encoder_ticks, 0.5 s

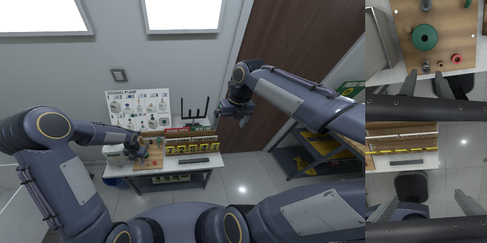R joints 3 2 17 93 -20 90 15, 377 -237 1180, 0 0 -100, 0 -100 0, 110. L joints -4 36 -5 111 -30 37 9, 428 206 877, 0 0 -100, -26 -97 0, 35. Torso joints 536. Base. Camera 52 -9 1553, 70 -8 -71, -11 -99 0
2082,2075,2241,3106,1819,3069,2220,110,2005,2453,1994,3314,1711,2470,2154,35,536,0,0,2048

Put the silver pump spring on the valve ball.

2082,2075,2241,3106,1819,3070,2220,110,2019,2490,1995,3315,1683,2432,2177,35,536,0,0,2048
